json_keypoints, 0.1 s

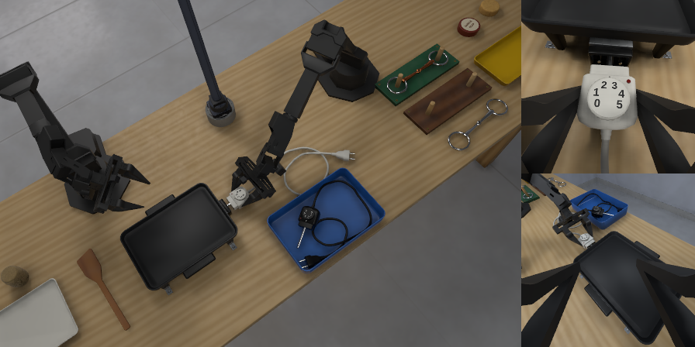R 297 -311 230, 41 67 -62, 85 -52 0, 66. L 333 -70 36, 13 -68 -72, -98 -20 1, 54. Camera 869 -151 1232, -43 13 -89, 42 91 -7
{"right": {"points": [247.5, -391.7, 304.3, 260.0, -288.7, 230.2, 333.3, -333.7, 230.0]}, "left": {"points": [317.6, 11.6, 123.2, 296.6, -77.1, 36.8, 369.2, -62.5, 35.9]}}

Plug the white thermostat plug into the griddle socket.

{"right": {"points": [247.3, -391.8, 304.2, 259.9, -288.8, 230.2, 333.1, -333.9, 229.8]}, "left": {"points": [318.4, 7.7, 123.2, 302.3, -80.1, 36.8, 365.1, -67.4, 36.0]}}
